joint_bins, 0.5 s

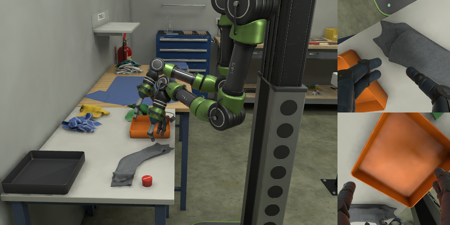R joints 15 -10 117 33 -83 127, 431 -255 111, 0 0 -100, -75 -66 0, 126, tips 0 -75 145, 12 74 147, -12 74 146. L joints -52 3 97 -32 -103 -73, 377 -83 69, 4 -21 -98, 51 84 -16, 41, tips 0 30 146, 12 -29 147, -12 -29 147. Torso joints 708. Base. Camera 319 1194 686, 0 -93 -37, -100 -1 1

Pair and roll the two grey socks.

129 130 125 126 131 132 255 128 128 128 128 128 128 128 128 128 109 127 127 107 131 83 83 128 128 128 128 128 128 128 128 128 128 128 128 128
